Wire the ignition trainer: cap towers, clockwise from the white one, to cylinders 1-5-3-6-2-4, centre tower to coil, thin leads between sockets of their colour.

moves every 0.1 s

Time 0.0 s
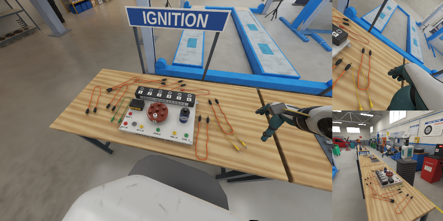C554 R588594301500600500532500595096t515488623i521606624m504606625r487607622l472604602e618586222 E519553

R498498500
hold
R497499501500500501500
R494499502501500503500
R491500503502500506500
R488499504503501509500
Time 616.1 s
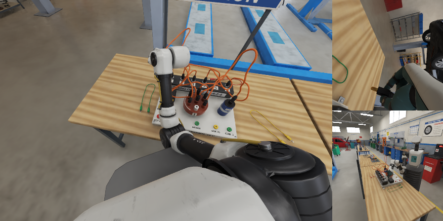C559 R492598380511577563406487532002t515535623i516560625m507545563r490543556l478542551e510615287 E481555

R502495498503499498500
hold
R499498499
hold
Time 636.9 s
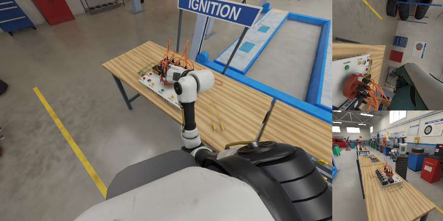C556 R513598370517554582402503518071t515488623i515604624m507544574r490540566l478539560e531628278 E481555

E423500
E402500
E401500
E421500
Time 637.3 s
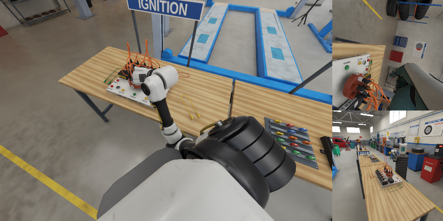C556 R463598365487554583402503482071t515488623i515604624m507544574r490540566l478539560e513628286 E460555

E452500
hold
hold
hold
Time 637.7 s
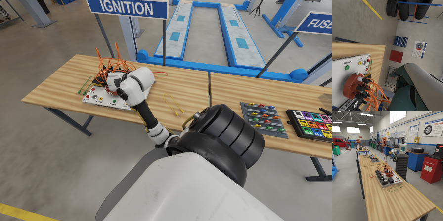C556 R442598358473554579406503466071t515488623i515604624m507544574r490540566l478539560e504628288 E450555

hold
hold
hold
R508506500501497496500t500509501i500491501
R518514502502494491500t500512501i500488501
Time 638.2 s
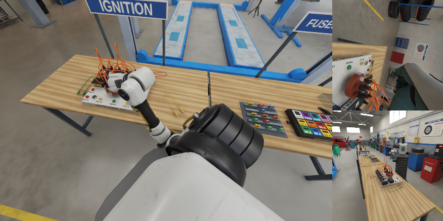C556 R444600358473555579407507463064t515492624i515598626m507544574r490540566l478539560e507628289 E450555

R527522505503492486500t500514501i500489501
R532528508503490482500t500511497i500495499
R539530509503488477500t500511490i500493490
R544528509502487474500t500513483i499491487
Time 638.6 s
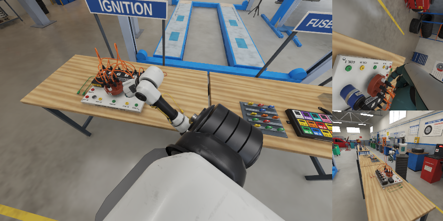C556 R459612362477558578420535451041t516509619i515585622m507544574r490540566l478539560e533625303 E450555

R546522507500486473500i500490483
R546517505498486473500t501511491i501491489
R545514500495487473500t501511496i502490494
R545514495491488473500t501510499i501490499
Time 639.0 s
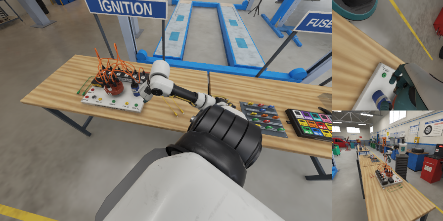C556 R479621363487569572450558435021t517522607i517573608m507544574r490540566l478539560e562603322 E450555

R544517496485493475500t500502500i501495500
R545522502481500478500t500499500i501496500
R545525507477508481500i500498500
R544525508475514485500t500502500i500498500
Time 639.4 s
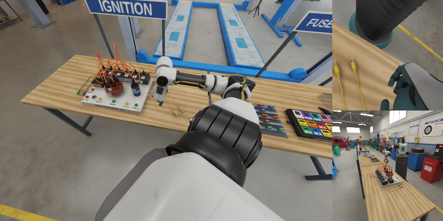C556 R498630363509585552466552422018t517523607i517568608m507544574r490540566l478539560e572580331 E450555

R542523508474519489500t500501500
R541522508475522492500t500503499i501496499m500500499r500500499l500500499
R538521507477524495500t500500499i500499500m499500500r500500499
R535520506478526498500t500501500i500501500r500501500
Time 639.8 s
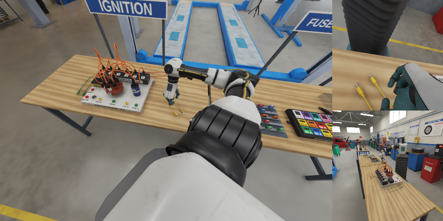C556 R518642365532595507443525422014t517525606i518565607m506544574r490540565l478539559e573576332 E450555

R530519505480526500500t500501500m500500501r500500501l501500500
R526519504482526502500i500501500
R517519501485523504500
R509518499488518504500
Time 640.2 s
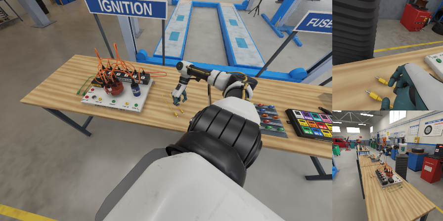C556 R527650366525593475419506441014t517527606i517567608m506544574r490540566l479539559e572578331 E450555

R504517497493511503500
R502516495497505501500
R501510496
hold
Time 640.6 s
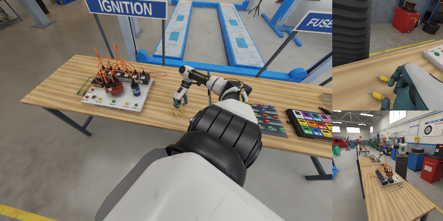C556 R528657364520592466413500450014t517527606i517567608m506544574r490540566l479539559e571585329 E450555

R499499499
hold
R500499499
R501503497
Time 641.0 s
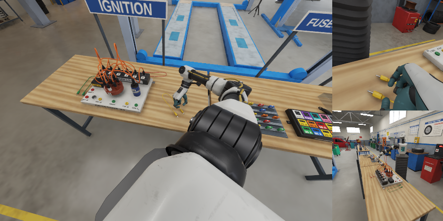C556 R528657364520592466414500450014t517527606i517567608m506544574r490540566l479539559e571585329 E450555

R502510494500501500500
R502515493
R502516493
R502513494
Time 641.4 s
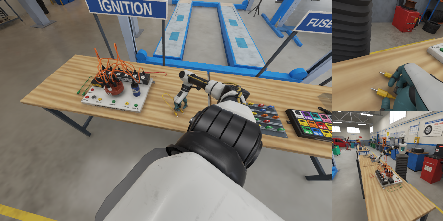C556 R529664362520592466413500451014t517527606i517567608m506544574r490540566l479539559e570589327 E450555

R502510495
R501507497
R500506497
hold
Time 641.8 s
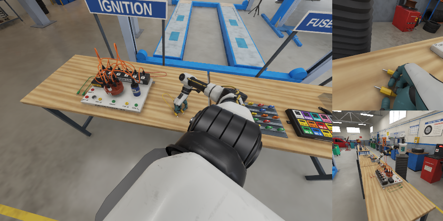C556 R530667361520592466413500450014t517527606i518567607m506544574r490540566l479539559e569592326 E450555

R500500499
Rt500500501
hold
Rt501502501i500498500
Rt500504501i500495501
hold
Rt500504500i500495500
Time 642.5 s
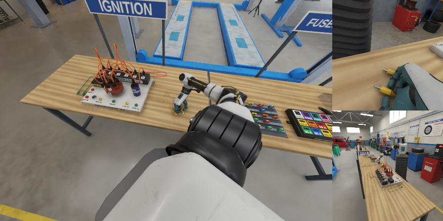C556 R530667361520592466413500450009t518529606i518564608m506544574r490540566l479539559e569592326 E450555

R500500498i501495500
Ri501495500
Rt500497500i501495500
Ri500495500
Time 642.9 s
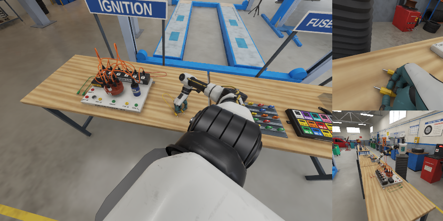C556 R530667361520592466413500450005t518532606i519559608m506544574r490540566l479539559e569592326 E450555

Ri500495500
Ri500496501
Rt500501500i500500499
Rt500506498i501497497m500500498r500500498l500500499
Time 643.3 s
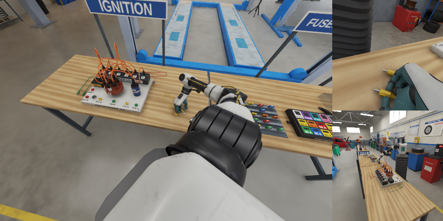C556 R530667361519592466413500450006t518529606i519555608m507544574r490540566l479539559e569592326 E450555

Rt501511496i502493495m500500497r500500497l500500497
Rt501512495i502490494
Rt500509496m500500497r500500497
Rt500510495i501487493m500500497r500500497l501500498
